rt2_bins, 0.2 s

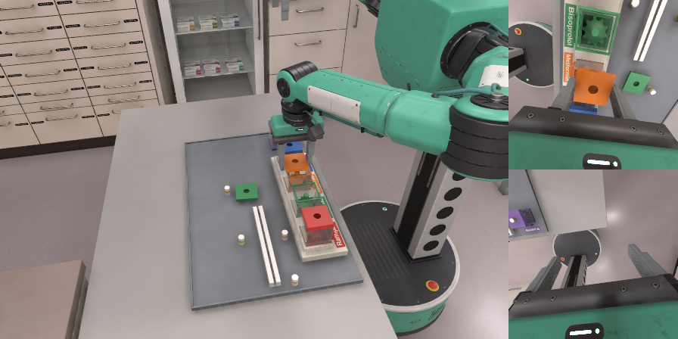R 416 -268 316, 0 0 -100, 0 -100 0, 110. L 497 218 127, 0 0 -100, 100 -5 0, 55. Base. Camera 709 896 716, -12 -74 -66, -98 19 -3

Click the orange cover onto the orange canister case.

0 128 128 128 128 128 128 0 123 123 128 128 128 130 153 128 128 128
